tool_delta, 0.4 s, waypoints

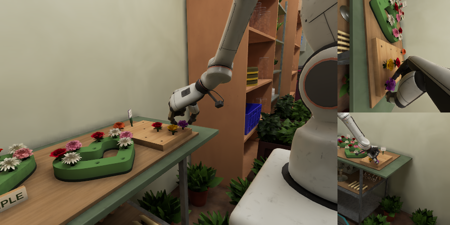R 50 243 809, 2 81 58, -100 1 2, 26, tips 21 34 176, 22 101 178, 9 62 99, -14 57 89, -30 57 80. Base. Camera 318, -1 24 97, 100 6 0

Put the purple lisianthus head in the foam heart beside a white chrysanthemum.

R475507449497500496483t501511498i501488498m500500493r500501493l500502495 B500500500
